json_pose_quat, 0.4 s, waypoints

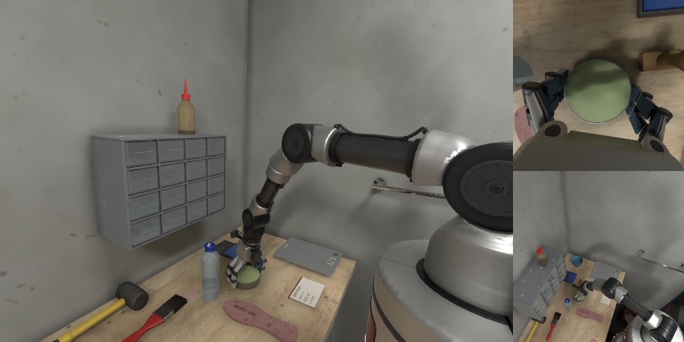R 600 -195 15, 20 -6 -98, -32 -95 0, 108. Camera 149 462 575, 52 -83 -19, -84 -54 3
{"arm": {"position": [0.600, -0.195, 0.015], "rotation": [0.016, 0.981, -0.163, 0.102], "gripper": 0.108}}

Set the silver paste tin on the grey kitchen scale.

{"arm": {"position": [0.585, -0.208, 0.060], "rotation": [0.018, 0.978, -0.178, 0.103], "gripper": 0.099}}
